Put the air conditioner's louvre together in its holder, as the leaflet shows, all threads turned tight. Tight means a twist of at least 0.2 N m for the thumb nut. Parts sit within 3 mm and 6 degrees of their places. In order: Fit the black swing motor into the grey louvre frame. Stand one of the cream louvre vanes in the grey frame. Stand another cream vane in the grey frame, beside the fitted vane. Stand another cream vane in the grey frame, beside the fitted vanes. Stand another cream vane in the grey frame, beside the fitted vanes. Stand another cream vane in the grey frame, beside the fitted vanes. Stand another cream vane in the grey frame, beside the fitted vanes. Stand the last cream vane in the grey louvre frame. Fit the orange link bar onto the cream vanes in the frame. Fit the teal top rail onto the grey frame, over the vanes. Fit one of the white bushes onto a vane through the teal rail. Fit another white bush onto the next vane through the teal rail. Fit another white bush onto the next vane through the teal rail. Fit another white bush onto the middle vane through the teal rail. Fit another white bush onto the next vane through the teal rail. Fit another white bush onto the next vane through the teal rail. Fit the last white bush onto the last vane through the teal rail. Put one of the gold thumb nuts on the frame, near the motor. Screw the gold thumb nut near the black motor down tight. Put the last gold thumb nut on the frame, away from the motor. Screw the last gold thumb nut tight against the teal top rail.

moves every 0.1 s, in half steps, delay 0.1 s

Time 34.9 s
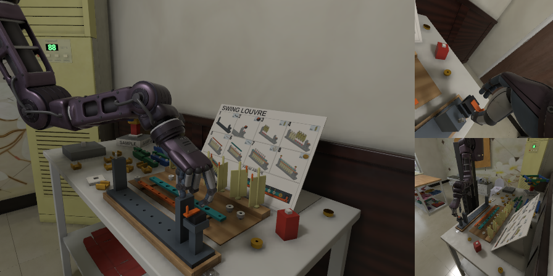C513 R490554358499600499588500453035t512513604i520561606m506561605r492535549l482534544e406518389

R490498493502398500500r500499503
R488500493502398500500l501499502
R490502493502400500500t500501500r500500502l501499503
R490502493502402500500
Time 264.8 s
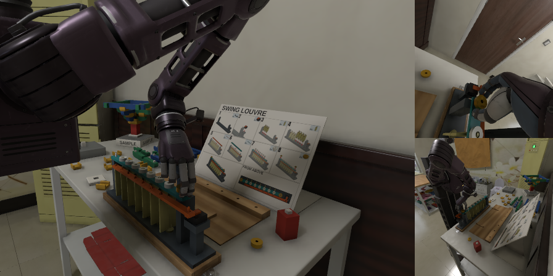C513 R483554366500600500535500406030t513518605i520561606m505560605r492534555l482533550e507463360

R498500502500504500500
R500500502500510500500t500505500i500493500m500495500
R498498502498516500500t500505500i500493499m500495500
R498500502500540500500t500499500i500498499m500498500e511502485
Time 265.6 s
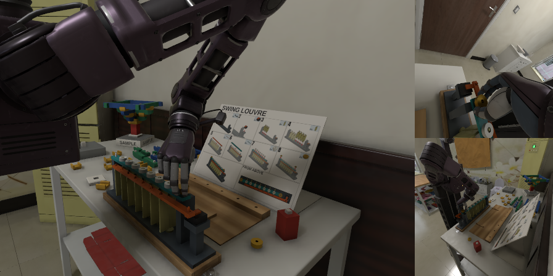C513 R484554367500600500475500403020t512523604i520554606m505556605r492534554l482533549e512465353

R496498502500626500500i498490497m500491497r500500498l501501498e558578365
R498500500500624500500t502511497i499492498m500494498r500500498e547592350
R498500500500624500500r500500498l500500498e525594345
R498500500500626500500i499493498r500500498l500500498e503590346
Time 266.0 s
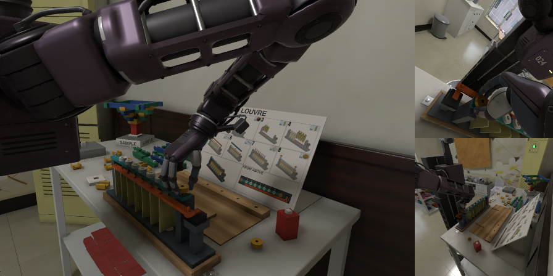C513 R483554367500600500410500456019t512523604i520554606m506556605r492534551l483534546e522477329

R498498500498626498500r500500498e485570353
R498498500498602500500t502512497m499493498r500500498l500500498
R498498502500556500500m499493497r500501498l500501498
Rt503514496i498492498m499492497
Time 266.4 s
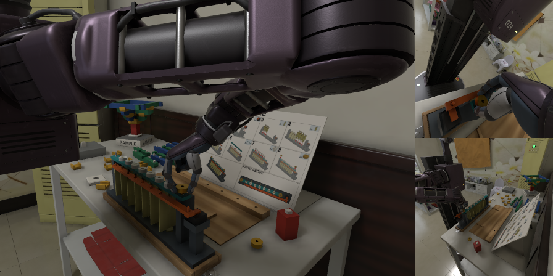C513 R483554366500600500404500529019t512524604i521554606m505556605r492534549l482533544e520491303

Rt503511497i498493498m500493497
Rr499501499l500501500
hold
Rt501509498i499495499m500495499
R500500502500498500500t500503499i500498499m500498499r501500500
R500500502500488500500t500499500i500501500m500501500l500499500
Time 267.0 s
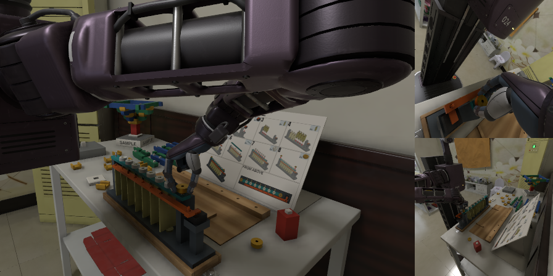C513 R483554367500600500405500531019t513523604i520554606m505556605r491536547l482535543e520491301

R500500502500448500500t500497500i500503500m500503500
R500500502500404500500t500495500i500505500m500505500e523484593
R498500502498376500500t499495500i500506500m500505500r500499504l501499502
R498500502500370500500t499497500m500503500r499499503l501499505e512464629
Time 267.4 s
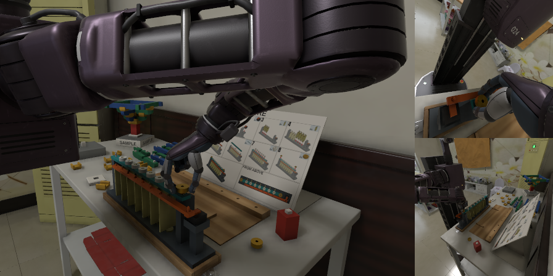C513 R483554366500600500400500500025t513520604i520558606m505559606r492536547l482534543e522490309

R496498502500370500500t500499500i500501500m500500499e496438636
R496498502500370500500m500499500r499499504l500500502e471406647
R498500500500370500500i500499499r500499504l500500501e450398641
R498498500500370500500r500499504l500500501e441414623
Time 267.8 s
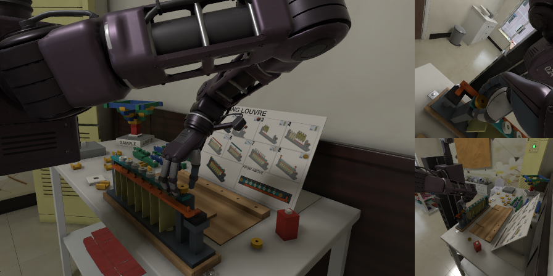C513 R483554367500600500437500422031t513518604i520561606m505561605r492534551l482533547e522479336

R498498500500370500500r500500502e436432604
R498500500500380500500l500500501e437446584
R498500498500420500500l500500501
R498498500500466500500l500500501
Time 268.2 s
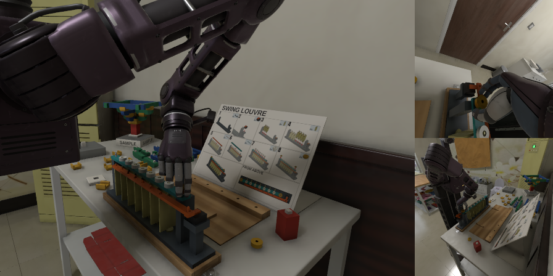C513 R483554367500600500519500402031t513518604i520561605m505561605r492534555l482533549e510464358

Rl500500501
hold
hold
R496500502500504500500t500505500i500496500m500494500
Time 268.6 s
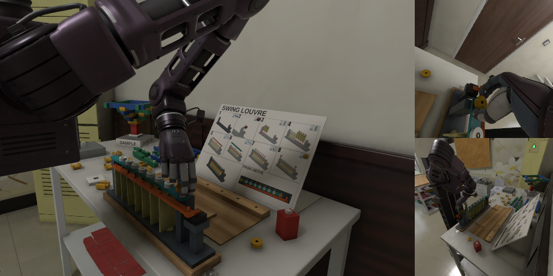C513 R484554367500600500534500406031t513518604i520561605m505561605r492534555l482533550e508463360

R498500500500506500500
R498500500500510500500t500505500i500496500m500494500e498498500
R498500500500522500500t500499500i500496500m500494500
R498498502500560498500i500496501m500496500
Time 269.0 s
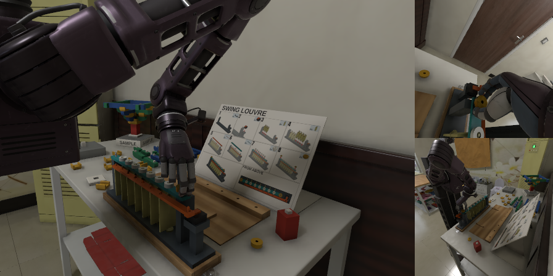C513 R484554367499600500531500405023t513520605i520557605m505556606r492534555l482533550e508463360

R498500500500598500500i500496500m500499499e529514452
R498500502500620500500t500504499i499499499m500496498
R498500502500626500500t501511498i499497499m500494498r500500499l501500499e550538405
R498500502500626500500t501516496i499495498m499491497r500500497l501500498e555562381
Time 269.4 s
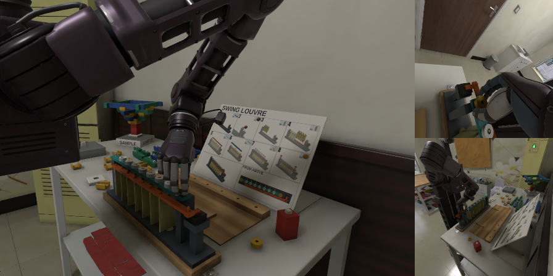C513 R483554366500600500475500403022t513519604i520554605m505555606r492534555l482533550e512464351

R498500502500626500500i499494498m499490496e552586357
R498500502500624500500t501510498i499495499l500500498e535590352
R498500502500624500500t501511497i499495498r500500498l500500498e515596347
R498500502498626500500t500510498i499495499r500500498e495584349
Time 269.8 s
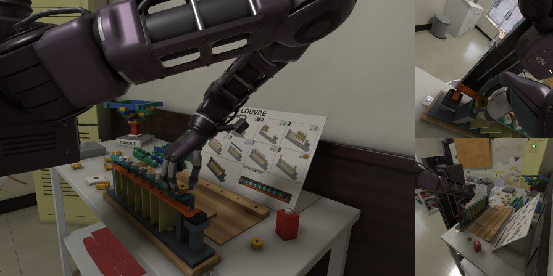C513 R483554367500600500410500456019t513523604i520553605m505555606r492534553l482533548e522479326

R498500500498620500500t500512496i499495498r500500498l501500498
R498498500500580500500t500511497i499496499m500491497r500500498
R500500502500534500500t501512497i499495499r500500498l500501498
R500500502t502514496i499494498m500489495r500501498
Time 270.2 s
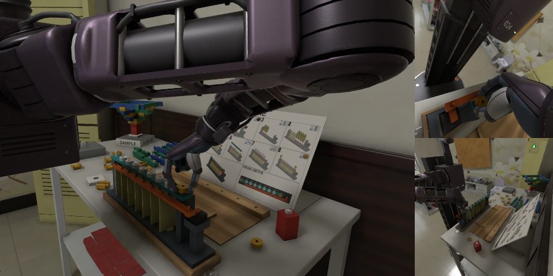C513 R483554366500600500404500529019t512523604i520553605m505555606r492533550l483533545e520491302

Rt501510498i500496499m499491497
Rr500501499l500501499
Rt500505499i500498500m500495499
R500500502500496500500t500501500i499500500m501500500r500499501l500500501
R500500502500470500500t500498500i499502500m501502500r500499501l500499501
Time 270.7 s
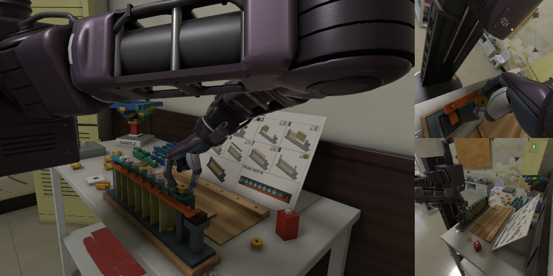C513 R483554366500600500405500532019t512522604i520553605m505555606r492534548l482535543e519491301

R500500502500424500500t500496500i499504500m500504500
R500500502500388500500t500495499i500504499m500504499
R498500504500372500500t500497500i500502500e521478623
R496500502500370500500t500499500i500501500e504448636
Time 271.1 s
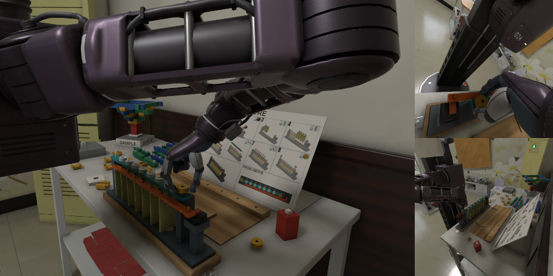C513 R484554366500600500401500489027t512519604i519558605m506559606r492533549l482534545e523490312

R496500502500368500500t500501500e483414645
R498498500500370500500t500501500i500501500m500501500r500500503l501499502e462402642
R498498500500370500500e444406633
R498498500500370500500i501502500l501498502e435420616
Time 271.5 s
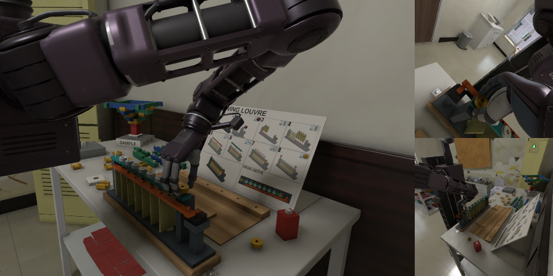C513 R483554367500600500446500416029t513518604i519559605m506560606r492533550l482534545e521476340

R498500500500370500500r500500502l500500501e434438596
R498498500500396500500l500500501e442450571
R498498500500444500500r500500502l500500502
hold
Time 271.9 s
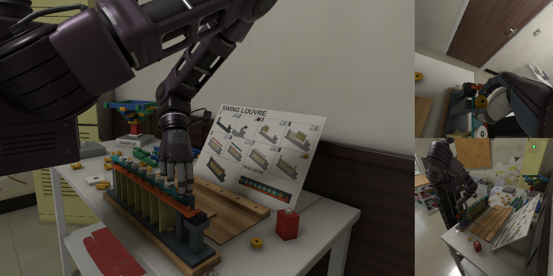C513 R483554367500600500527500404030t513518604i520561605m506561606r492533553l482533547e508463359

hold
R498500500r500500501l500500501
hold
Rt500504500i500495500m499494499l500501501
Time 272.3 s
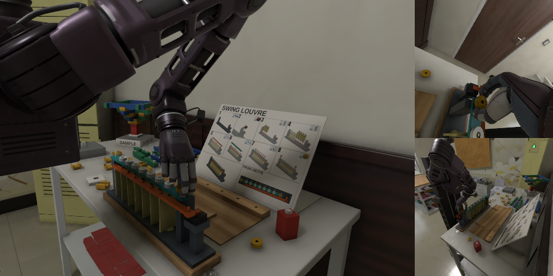C513 R484554367500600500534500406030t513518604i520561605m506561606r492533555l482532549e507462360

R498500500500502500500
R498500500500508500500i500495500m500494500
R498500500500514500500t500499500i500495500m500496500
R498500502500540498500i500495500m500501500e509502486
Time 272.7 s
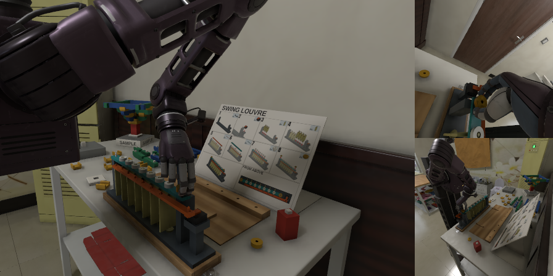C513 R483554367499600500530500405023t513521604i520556605m505556605r492533555l482533550e507462360

R498500502500580498500i500499500m500499500
R498500502500612500500t501507499i499498499m500496499e533514442
R498500502500624500500t501512498i498495498m500493498r500500498l500500498e547530415
R498498502500626500500t501514497i499494498m500493497e554552391
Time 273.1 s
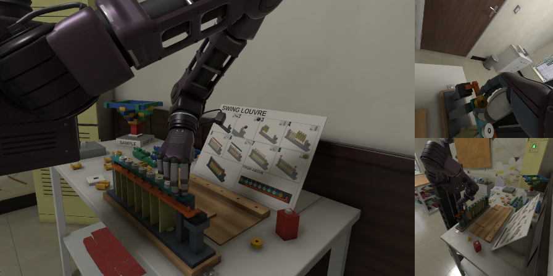C513 R484554367500600500475500403021t513521604i520554605m505555606r492533555l482533550e511464354

R496498502500624500500t501509498r500500497l501500498e558580365
R496500502500624500500l501500498e547590352
R498500500500626500500r500500498e525596347
R498498500500626500500i499496499r500500498l500500498e503588346
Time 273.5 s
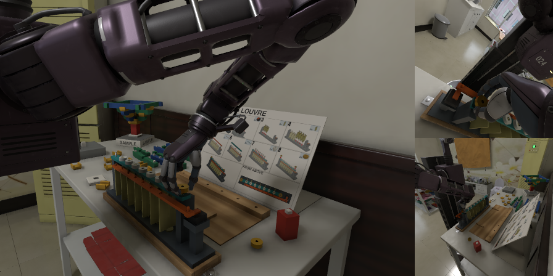C513 R483554367500600500410500455019t513522604i520553605m506555605r492533552l483533547e522477330

R498498500500626500500e483576353
R500498500500600500500t501511497i499495498m499492497r500500498l500500498
R500498502500556500500t501512497i499494498m499491497r499500498
Rt502510497i499495498m499492497l500500498
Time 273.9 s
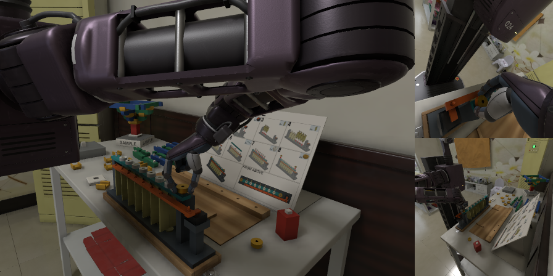C513 R483554366500600500404500529019t512523604i520553605m506555605r492533550l482533545e520491303

Rt502508498i499496499r500501499l500501499
R498500502t501509498m500493497r500501499l500501499
hold
Rt500507498i499497499m500495498
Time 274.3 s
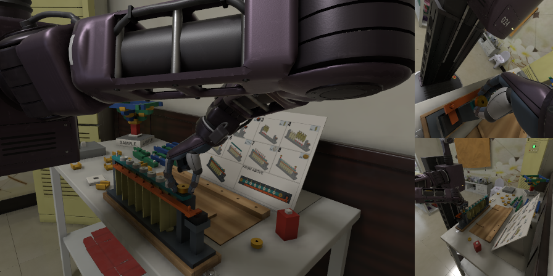C513 R483554367500600500405500532019t513522604i520553605m505555605r492534548l482534544e519492300

R500498502500498500500t500502500i500499500m500498500
R500500502500488500500t500499500i500501500m500501500
R500500502498448500500t500497500i500503500m500503500
R498500502498404500500t500496500i500504500m499504500
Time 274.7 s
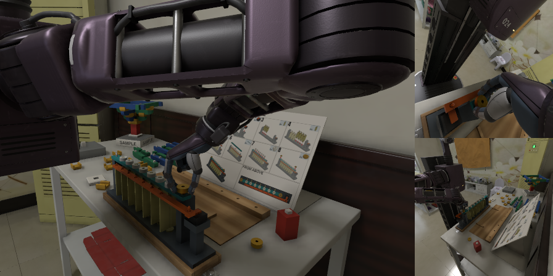C513 R483554366500600500403500526022t513521604i520555605m506556606r492534548l482534543e520492301

R498500502500376500500e525486614
R498500504500370500500t500499500i500502500m500503500r500500501l500499501e512458631
R498498502500370500500i500502500r500500502e494426642
R498498502500370500500r500500503l500499503e471404645
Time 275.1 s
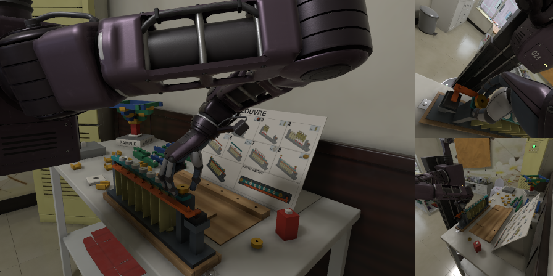C513 R483554367500600500415500447029t513518604i520558605m505560606r492534548l482534544e524488322

R498498500500372500500i500502500r500501504e454406634
R498498498500370500500r500501504e436412626
R498498498500370500500r500500503l500500503e431426610
R498498500500378500500r500499502e435442586
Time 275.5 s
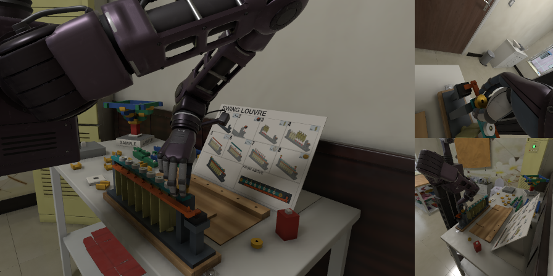C513 R484554367500600500487500401030t513518604i520560605m505561606r492534553l482533547e516470349

R498500500498418500500r500500502
Rl500500501
Rr500500501l501500501
hold
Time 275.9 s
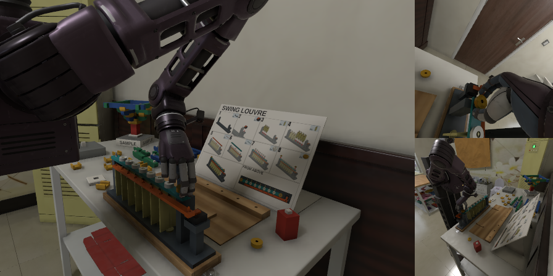C513 R484554367500600499534499406030t513518604i520561605m505561606r492534555l482533549e507463360

hold
R496498502500502500500t500504500i500495500m500494499
R496498502500504500500
R498500500500512500500t500504500i500495500m500495500
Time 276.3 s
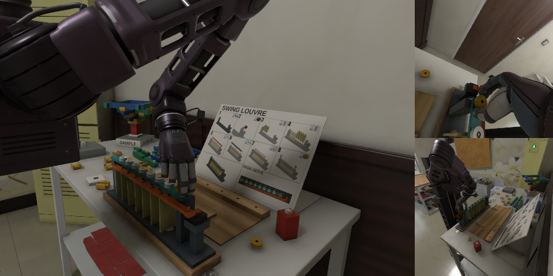C513 R483554367500600499533499406026t513520604i520558605m505558605r492534555l482533550e508463360

R498500500500524500500t500504500i500495500m500496500
R498500500500560500500t500499500i500495500m500501500e516504473
R498500502500596500500t500501500i499500500m500499500
R498500502500620498500t501508498i499498499m500496498r500500499
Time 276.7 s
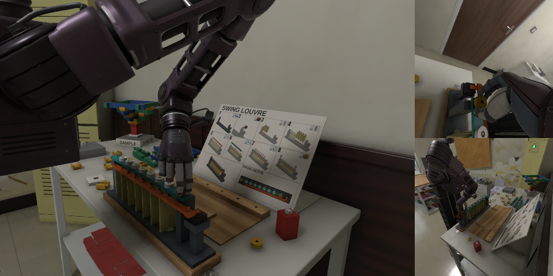C513 R483554366500600499506499400022t512520605i521554606m505556605r492534555l482533550e509463358

R498500502500626498500t502515497i498494498m500493498r500500497l500500498e550538405
R498500500500626500500t503517495i499492497m499492497e553556381
R496500500502624500500e550584359
R496500500500626500500i499491498m499490497r500500498l500500498e537594346
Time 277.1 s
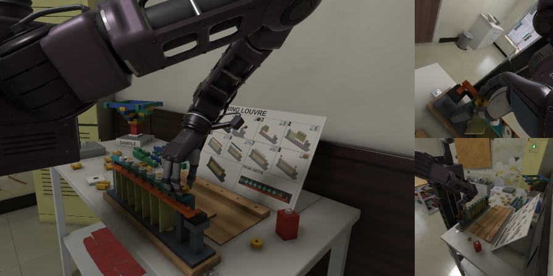C513 R484554367500600500429500430019t513523604i520554605m505556605r492534553l482533548e518470341

R496498500500626500500t501515496r500500498e515598343
R498498502498626500500m500491497r500500498l501500498e495582347
R498500500498620500500r500500498l501501498
R498500502500578500500
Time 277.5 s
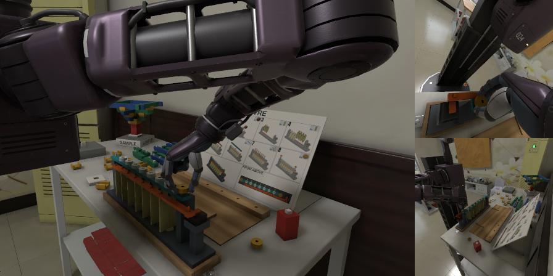C513 R483554366500600500400500508018t512523604i521553605m505555605r492534551l483533546e522488311

R498498502500534500500t502516495r500500498l500500498
hold
hold
Rt503516495r499501499l500501499
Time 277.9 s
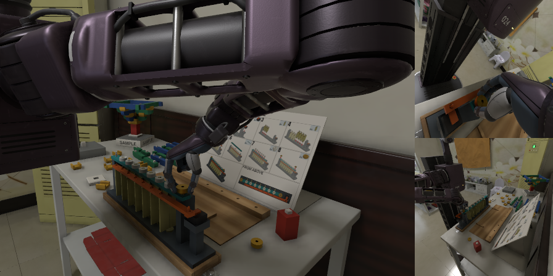C513 R483554366500600500405500532018t512523604i521553605m505555605r492534549l482533544e520491301

R500500502500498500500t501508498i499496499m500495498r500501500
R500500502500496500500t499500500i500499500m500499500r500500501l500500501
R500500502500470498500t500498500i500502500m500502500r500499501l500499501
R500500502500424498500t500496500i500504500m500504500
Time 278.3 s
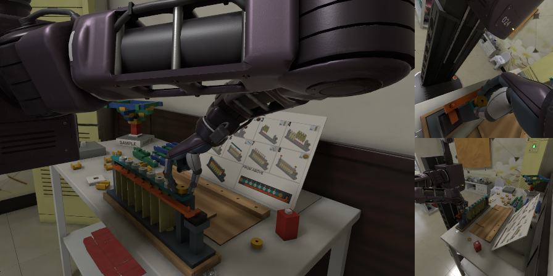C513 R483554366499600500404500529021t512522605i521554606m505556606r492534549l482534544e520491301

R500500502500386500500t500495500i500507500m500505500r500500501l500500501
R498500504500372502500i499507499m500505499r500500503l500500503e519474625
R496500502500370500500t501499500i499503499m500502499l500499503e502444638
R496498500500370500500l501499502e482414643
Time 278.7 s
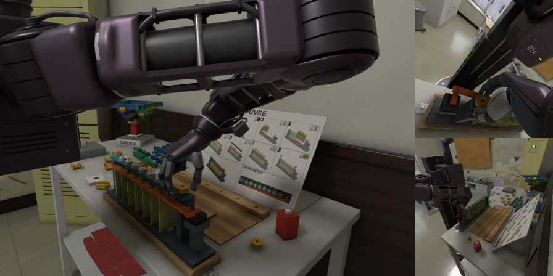C513 R484554367500600500410500457032t512517605i520561605m505561605r492533551l482533546e524489319

R498498500500370500500i500499500m500499500r500500502l501499502e462402642
R498498500500370500500e446410631
R498500500500372500500r500500502e437424615
R498500500500370500500l500500501e430434600
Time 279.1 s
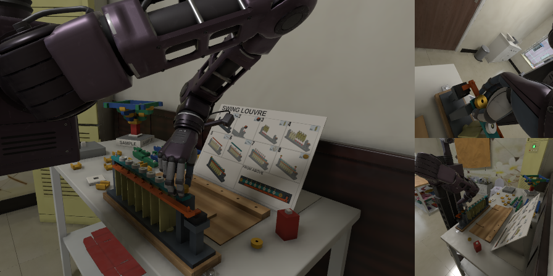C513 R483554367500600500476500403030t513518604i520561605m505561605r492533553l483532548e518472346

R498498500500396500500r500500501e440450573
R498498500500444500500r500500501
R498500500500482500500l500501501
hold
